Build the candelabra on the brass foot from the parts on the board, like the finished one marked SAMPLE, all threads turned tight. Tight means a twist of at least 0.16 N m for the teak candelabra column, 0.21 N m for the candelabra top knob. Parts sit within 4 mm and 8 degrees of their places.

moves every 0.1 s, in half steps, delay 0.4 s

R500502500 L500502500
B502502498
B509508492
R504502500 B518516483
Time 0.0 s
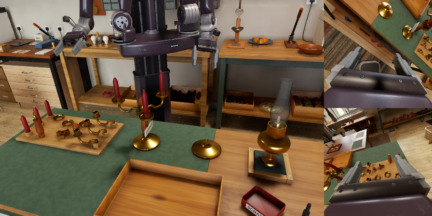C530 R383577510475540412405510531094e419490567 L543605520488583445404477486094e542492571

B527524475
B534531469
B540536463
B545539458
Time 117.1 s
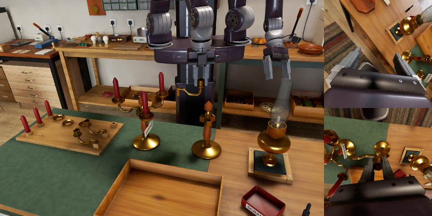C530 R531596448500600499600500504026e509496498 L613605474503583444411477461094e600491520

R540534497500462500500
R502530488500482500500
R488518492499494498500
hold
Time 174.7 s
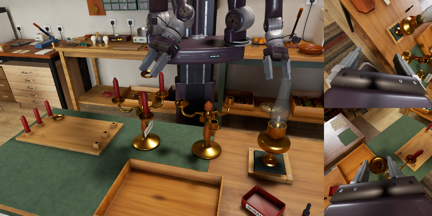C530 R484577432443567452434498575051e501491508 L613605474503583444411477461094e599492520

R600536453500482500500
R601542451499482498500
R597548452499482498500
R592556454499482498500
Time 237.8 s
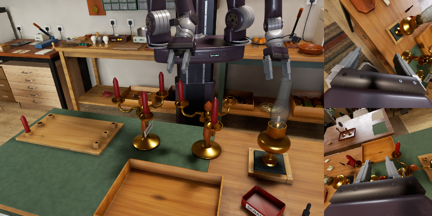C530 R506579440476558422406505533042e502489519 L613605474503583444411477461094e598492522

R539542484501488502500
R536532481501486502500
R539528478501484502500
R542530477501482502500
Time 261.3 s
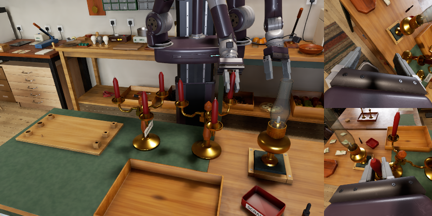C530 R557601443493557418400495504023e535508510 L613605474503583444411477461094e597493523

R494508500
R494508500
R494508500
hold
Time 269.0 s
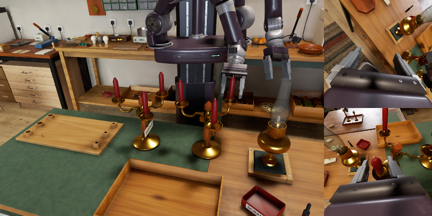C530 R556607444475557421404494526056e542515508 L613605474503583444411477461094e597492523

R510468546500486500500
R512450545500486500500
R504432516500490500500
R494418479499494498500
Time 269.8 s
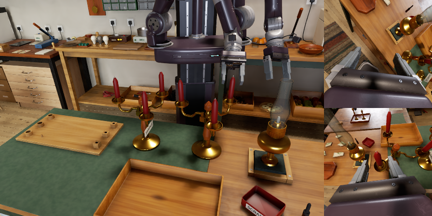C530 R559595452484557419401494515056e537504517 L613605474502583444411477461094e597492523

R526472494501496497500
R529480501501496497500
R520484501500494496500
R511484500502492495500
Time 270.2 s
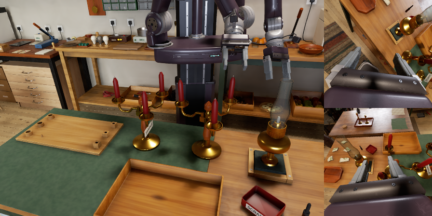C530 R558578443487558420401495512056e527494516 L613605474503583444411477461094e597492523

R503484507502494495500
R499486520501496497500
R489482543501496497500
R480478562
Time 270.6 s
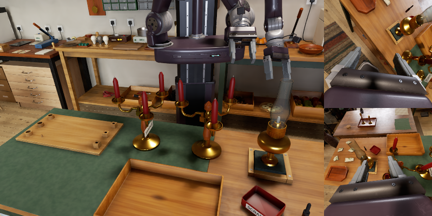C530 R564573442491559420400497508056e526493517 L613605474503583444411477461094e597492523

R478480558
R481488544502500499500
R489496522
hold
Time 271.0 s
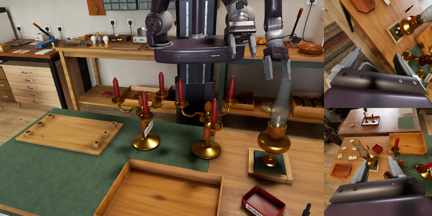C530 R564569446496560420400500504056e522489521 L613605474503583444411477461094e597493523

hold
R498502501
hold
hold
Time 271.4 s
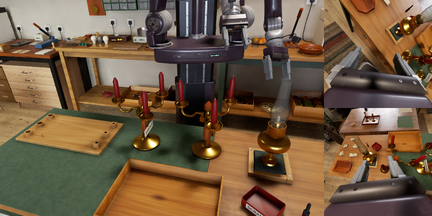C530 R560565456497561421400500504056e517485527 L613605474503583444411477461094e597492523

hold
hold
hold
hold
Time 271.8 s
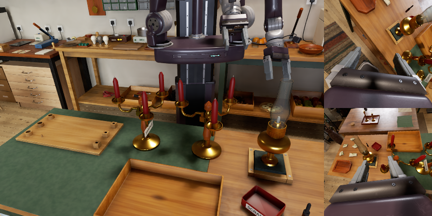C530 R561565456497561421400500504056e517485527 L613605474503583444411477461094e597493523

hold
hold
hold
hold
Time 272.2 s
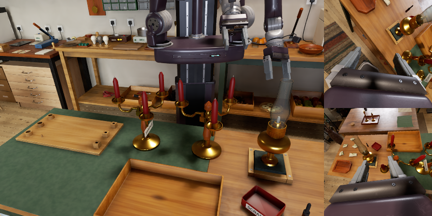C530 R561565456497561421400500504056e517485527 L613605474503583444411477461094e597493523

hold
hold
hold
hold
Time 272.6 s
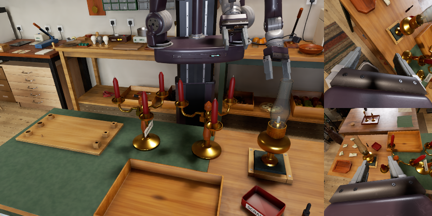C530 R561565456497561421400500504056e517485527 L613605474503583444411477461094e597493523

done
